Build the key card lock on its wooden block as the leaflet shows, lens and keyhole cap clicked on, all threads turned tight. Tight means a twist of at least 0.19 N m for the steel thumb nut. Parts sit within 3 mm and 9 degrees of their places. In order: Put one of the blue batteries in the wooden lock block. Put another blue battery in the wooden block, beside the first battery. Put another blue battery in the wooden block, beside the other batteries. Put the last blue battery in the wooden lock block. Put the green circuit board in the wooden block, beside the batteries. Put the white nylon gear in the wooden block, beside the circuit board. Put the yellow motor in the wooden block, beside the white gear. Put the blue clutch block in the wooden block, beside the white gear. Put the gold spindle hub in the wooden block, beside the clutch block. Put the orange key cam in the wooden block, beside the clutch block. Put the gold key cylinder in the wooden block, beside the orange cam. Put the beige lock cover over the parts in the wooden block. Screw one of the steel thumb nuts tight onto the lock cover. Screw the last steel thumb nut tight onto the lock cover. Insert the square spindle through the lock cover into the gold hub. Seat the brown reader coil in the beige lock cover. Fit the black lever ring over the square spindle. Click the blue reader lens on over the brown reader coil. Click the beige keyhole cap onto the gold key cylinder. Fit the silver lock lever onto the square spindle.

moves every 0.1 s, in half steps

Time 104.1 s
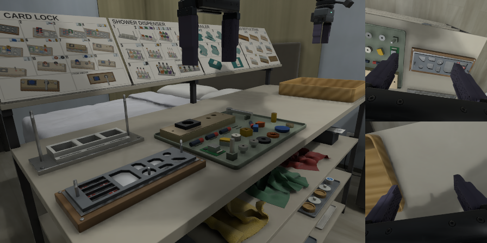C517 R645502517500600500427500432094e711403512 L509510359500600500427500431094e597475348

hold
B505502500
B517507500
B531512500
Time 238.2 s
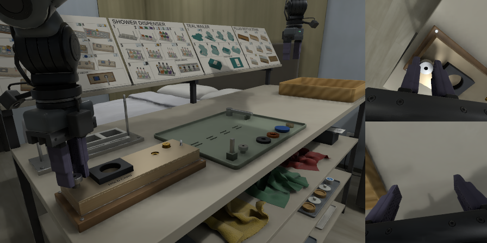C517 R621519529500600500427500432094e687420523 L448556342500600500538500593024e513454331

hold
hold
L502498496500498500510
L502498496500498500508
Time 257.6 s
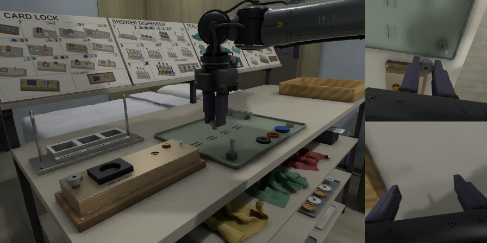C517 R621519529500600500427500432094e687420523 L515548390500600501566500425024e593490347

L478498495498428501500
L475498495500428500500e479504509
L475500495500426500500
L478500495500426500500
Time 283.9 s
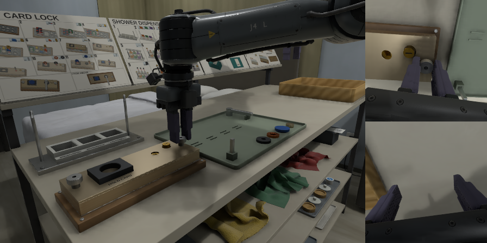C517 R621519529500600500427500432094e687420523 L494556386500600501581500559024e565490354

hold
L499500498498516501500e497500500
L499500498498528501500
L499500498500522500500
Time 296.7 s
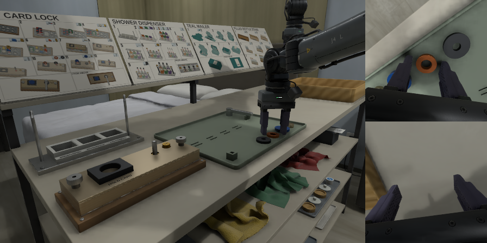C517 R621519529500600500427500432094e687420523 L565569423500600500400500503049e585489338

hold
hold
L498500501500500500478
L500500500
hold
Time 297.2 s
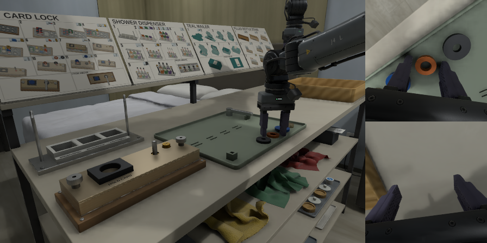C517 R621519529500600500427500432094e687420523 L565569423500600500400500503049e585489339

hold
hold
hold
L500498500
L500486500
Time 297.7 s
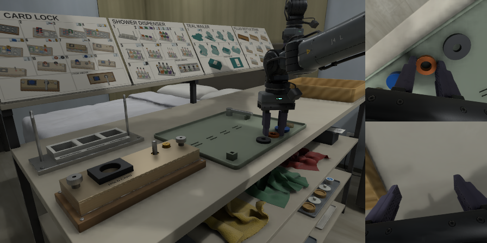C517 R621519529500600500427500432094e687420523 L565569423500600500400500503035e585489339

L500472500
L497450497
L493432495
L477426485
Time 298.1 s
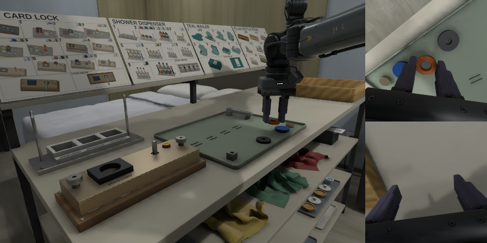C517 R621519529500600500427500432094e687420523 L563556422500600500400500503035e584489336

L459434472
L437456459500496500500
L422478450500494500500
L414490444500494500500
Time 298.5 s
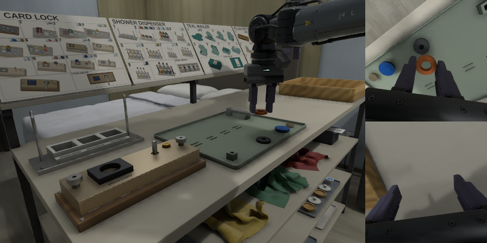C517 R621519529500600500427500432094e687420523 L548548412500600501400500500035e591487333

L409498440498494501500
L409500440498494501500
L406500440498492501500
L408500439498492501500
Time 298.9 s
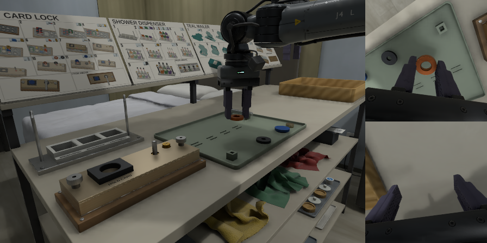C517 R621519529500600500427500432094e687420523 L528547399501600500400501495035e598488340

L409502440498494501500
L409502440500494503500
L409500440500492503500
L407500442500492500500
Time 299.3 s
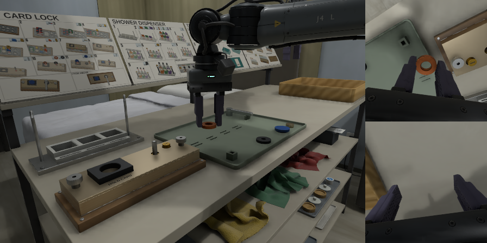C517 R621519529500600500427500432094e687420523 L511548387500600500400500490035e594490351

L406500440500494500500
L406498440498494501500
L409500440498492501500
L407500442498492501500
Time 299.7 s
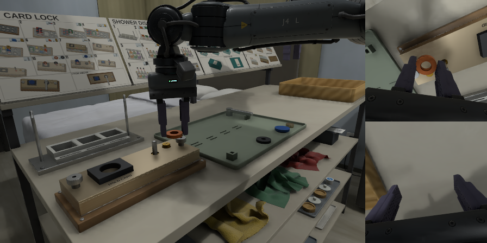C517 R621519529500600500427500432094e687420523 L488548372500600500401500484035e580492358

L407498442498494501500
L409498440498494501500
L411500439500494500500
L416504442501494502500
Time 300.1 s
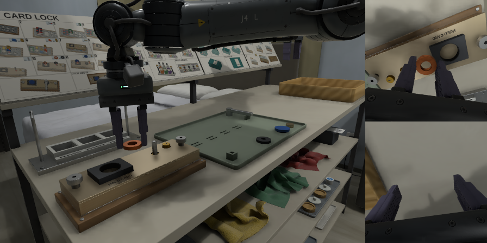C517 R621519529500600500427500432094e687420523 L468548358501600500402501480035e560490358

L426508452500494503500
L459520472498496501500
L485530492
L500528500
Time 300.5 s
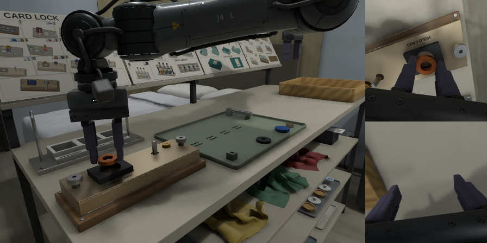C517 R621519529500600500427500432094e687420523 L460552353500600500403500477035e550486356

L501516502
L500506500
hold
hold
L503504500
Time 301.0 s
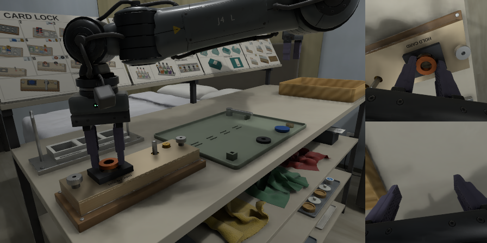C517 R621519529500600500427500432094e687420523 L460554353500600500403500477035e550486356

L503508500502500499500
L501510502
L498508501
hold
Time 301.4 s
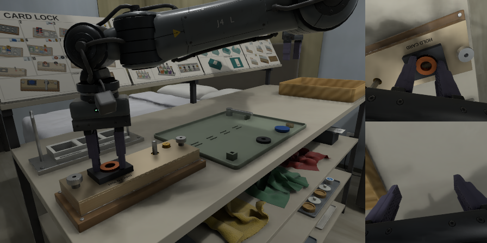C517 R621519529500600500427500432094e687420523 L460556353500600500403500477035e549486356

L500502500
hold
hold
L500500500500500500510
L500500500500500500507
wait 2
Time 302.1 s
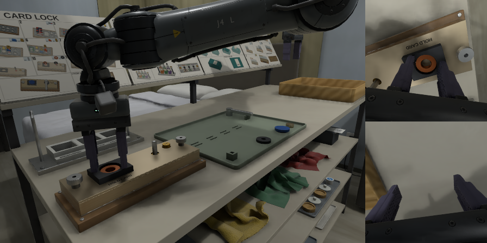C517 R621519529500600500427500432094e687420523 L460556353500600500403500477042e549486356

L500498500
L503486500
L507474505
L527466517
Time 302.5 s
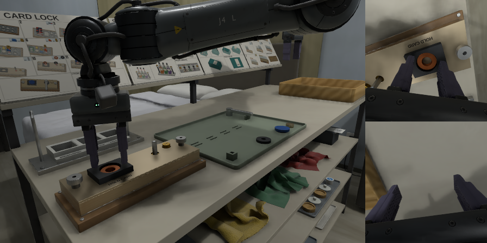C517 R621519529500600500427500432094e687420523 L461553354500600500403500477042e550487356

L552464532
L575478547
L587494555500500500512
L593500558
